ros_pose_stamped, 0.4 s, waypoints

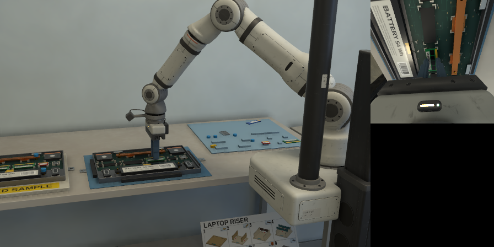R 448 430 855, -1 1 -100, 100 0 -1, 18. Base. Camera -994 756 1430, 91 -28 -30, -28 -96 1
pose: {position: {x: 0.4485, y: 0.4302, z: 0.8553}, orientation: {x: -0.709, y: -0.705, z: 0.000, w: 0.004}}
gripper: {position: 0.0179}
base: {forward: 0.0000, left: 0.0000, turn_left: 0.000}

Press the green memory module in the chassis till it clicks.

pose: {position: {x: 0.4485, y: 0.4302, z: 0.8522}, orientation: {x: -0.709, y: -0.706, z: 0.000, w: 0.004}}
base: {forward: 0.0001, left: 0.0000, turn_left: 0.000}
